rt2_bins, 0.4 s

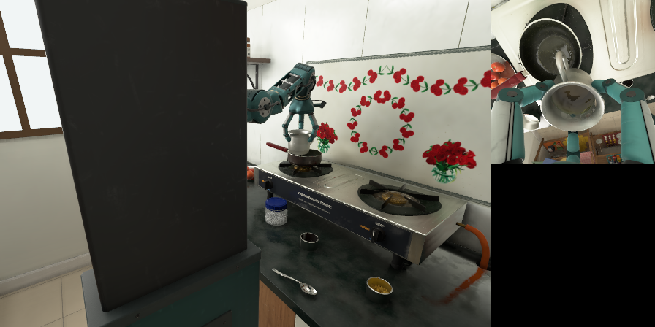R 237 -644 303, 2 -3 -100, -65 76 -4, 70, tips 0 -42 152, 36 21 152, -41 23 152. Base. Camera -434 100 503, 78 -56 -30, -58 -81 0

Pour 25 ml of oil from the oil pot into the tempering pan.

0 126 132 128 132 131 128 158 128 128 128 128 128 128 128 128 128 128 128 128
